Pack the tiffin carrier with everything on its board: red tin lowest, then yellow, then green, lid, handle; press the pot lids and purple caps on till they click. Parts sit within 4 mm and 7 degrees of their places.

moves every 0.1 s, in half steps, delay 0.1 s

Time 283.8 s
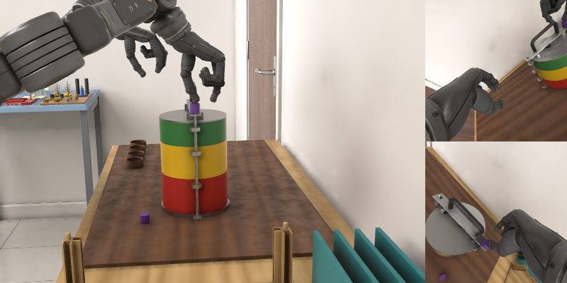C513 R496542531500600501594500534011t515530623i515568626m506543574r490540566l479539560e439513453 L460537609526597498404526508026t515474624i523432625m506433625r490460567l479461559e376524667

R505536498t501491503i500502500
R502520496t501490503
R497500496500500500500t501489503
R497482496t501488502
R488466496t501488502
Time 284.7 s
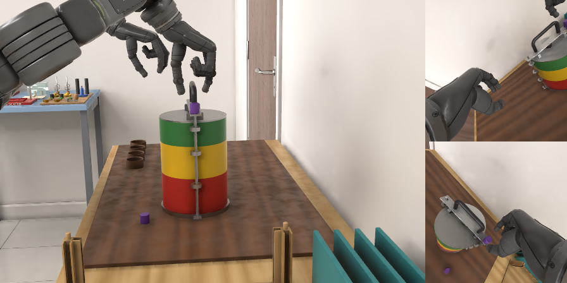C513 R483537530500600501594500534019t515522625i515569626m506543574r490540566l479539560e434509448 L461537609526597498404526508026t515474624i523432625m506433625r490460567l479461559e375525667

R402542485e480504456
R413556486e486510463
R431576489e494520472
R450594492499500502500e505530482
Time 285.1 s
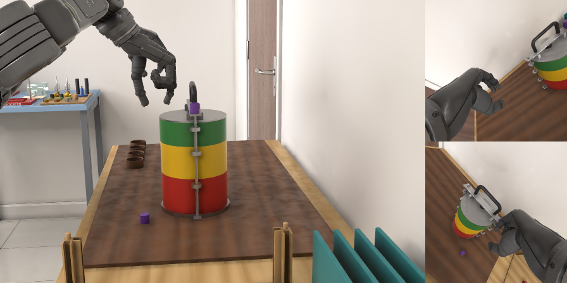C513 R467546527500600501594499534017t515524625i515569626m506543574r490540566l479539560e431511439 L461537609526597498404526508026t515474624i523432625m506433625r490460567l479461559e376524667

R473602495e513538489
R488608498e518542496
R496610498
R498606499
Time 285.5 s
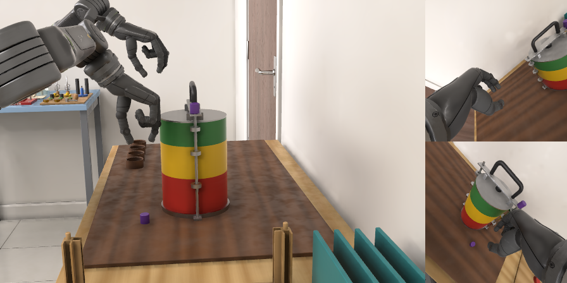C513 R463571527500600501594500534017t515524625i515569626m506543574r490540566l479539560e434519438 L461537609526597498404526508026t515474624i523432625m506433625r490460567l479461559e375524667

R497608496498500499500
R496602498e520550508
R496582498e515538510
R498554499
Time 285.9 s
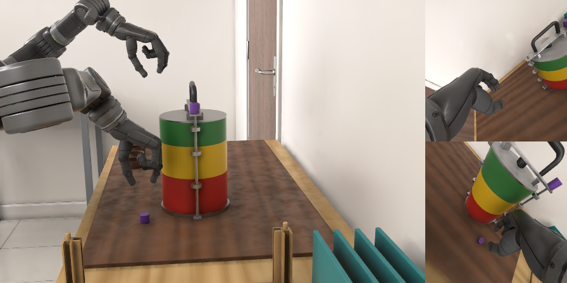C513 R462590527500600500594500534017t515524625i515569626m506543574r490540566l479539560e438530439 L461537609525597498404525508026t515474624i523432625m506433625r490460567l479461559e376525667

R499530497
R499518497
hold
R498502499
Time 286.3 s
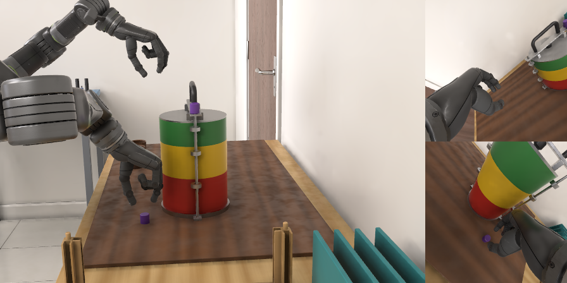C513 R462596527500600500594500534017t515524625i515569626m506543574r490540566l479539560e439532440 L461537609526597498404526508026t515474624i523432625m506433625r490460567l479461559e375524667

R498500499
hold
hold
R499508497
R498518499
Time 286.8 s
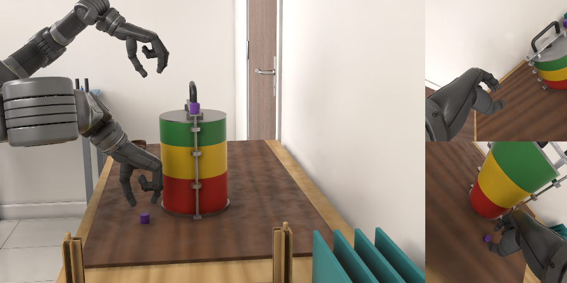C513 R462596527500600500594500534017t515524625i515569626m506543574r490540566l479539560e439533440 L461537609525597498404526508026t515474624i523432625m506433625r490460567l479461559e376524667

R498530499
R500534500500502500500
R498530499
R498520499
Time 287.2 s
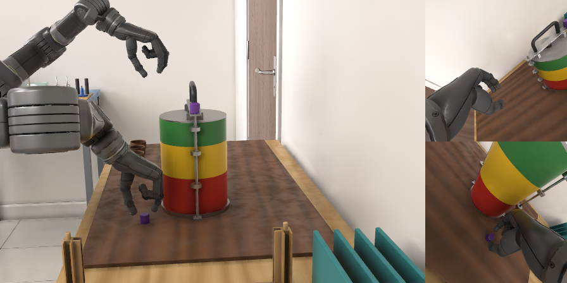C513 R463603527500600500594500533017t515524625i515569626m506543574r490540566l479539560e441537441 L461537609525597498404526508026t515474624i523432625m506433625r490460567l479461559e376524667

R498512499
hold
hold
hold
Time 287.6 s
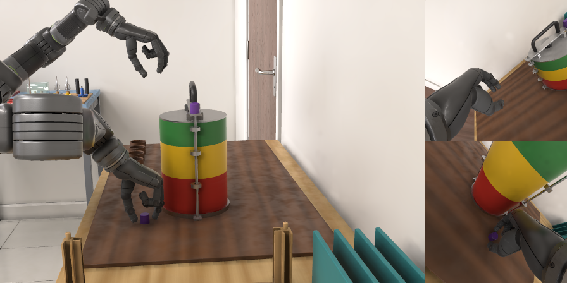C513 R463605527500600500594500533017t515524625i515569626m506543574r490540566l479539560e441538441 L461537609525597498404526508026t515474624i523432625m506433625r490460567l479461559e376524667

Rt499505500i500494500
hold
Rt500505500i500494500
Rt500505500i500493500
Rt500505500i501494500
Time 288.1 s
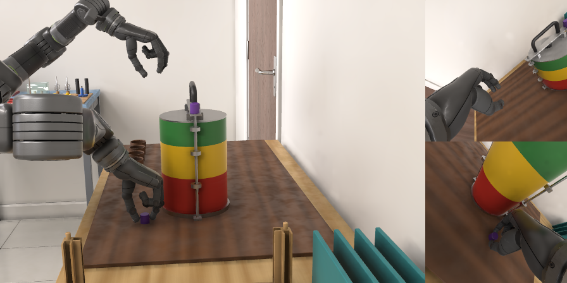C513 R462605527500600500594500533009t515529625i515563626m506543574r490540566l479539560e441538441 L461537609525597498404526508026t515474624i523432625m506433625r490460567l479461559e376524667

Rt500502499i500497499
Rt501505498i501495498m500500498r500500499l500500499
Rm500500497r500500497l500500497
R498490499t501507499i501494499m500500497
